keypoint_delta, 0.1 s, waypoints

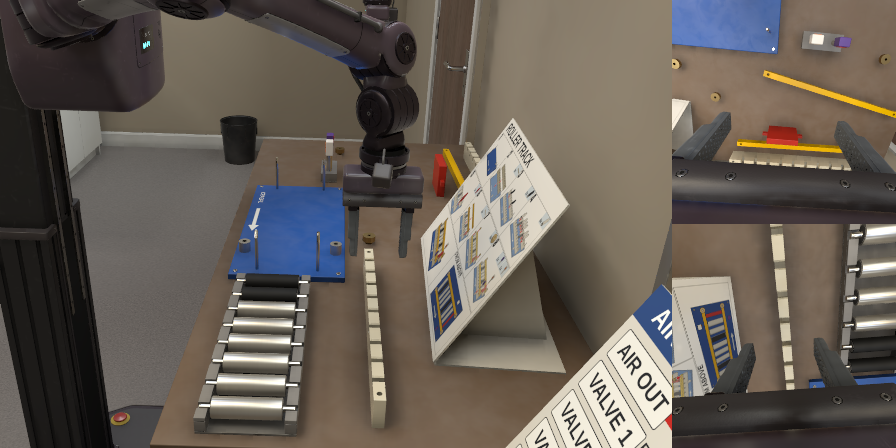R 75 431 864, 0 100 0, -100 0 1, 61. L 93 274 1485, 0 100 0, 1 0 100, 110. Base. Camera 573, 1 42 91, 100 -3 0

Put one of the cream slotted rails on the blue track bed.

R500525499481500501518500501 L499499500500501499501501499 B500500500
